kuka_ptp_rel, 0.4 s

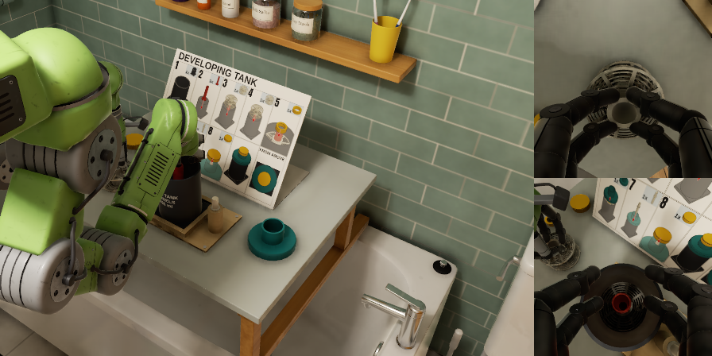R joints -14 -43 79 77 45 -92 93, 506 -22 181, 49 41 -77, 64 -77 0, 44, tips 18 -30 147, 18 30 146, -18 30 147, -18 -30 147. L joints -2 -6 47 67 52 -138 94, 501 185 55, 0 0 -100, -77 -64 0, 5, tips 20 10 143, 18 -11 144, -18 -13 144, -18 15 144. Torso joints 784. Base. Camera -314 -737 973, 68 39 -62, 53 -85 5

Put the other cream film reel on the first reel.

R: PTP_REL {A1 0.94, A2 1.38, A3 0.24, A4 -0.76, A5 2.50, A6 -3.32, A7 -0.91}
R: GRIP(45.4)
R: SET_thumb({thumb_x 0.0, thumb_y -2.1, thumb_z 0.0})
R: SET_index({index_x 0.0, index_y 1.6, index_z 0.0})
R: SET_middle({middle_x 0.0, middle_y 1.5, middle_z 0.0})
R: SET_ring({ring_x 0.0, ring_y -1.8, ring_z 0.0})
L: PTP_REL {A1 -0.12, A2 -0.16, A3 0.82, A4 -0.19, A5 0.62, A6 -0.87, A7 0.74}
L: GRIP(0.0)
SET_torso({t1 1.8})
